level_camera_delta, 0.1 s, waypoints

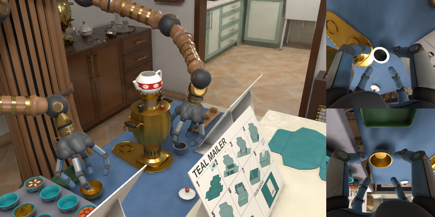R -287 718 889, 31 93 -20, 94 -27 22, 104, tips 0 -62 179, 62 0 179, 0 62 179, -62 0 179. L 70 722 1154, -25 97 -3, 52 16 84, 80, tips 0 50 179, 50 0 179, 0 -50 179, -50 0 179. Base. Camera 1504, -1 45 89, 100 2 0

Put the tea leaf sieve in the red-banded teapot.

R500500500500500500499t500500500i500500500m500500500r500500500 L497518500500498500501t500500500i500500500m500500500r501500500 B500500500
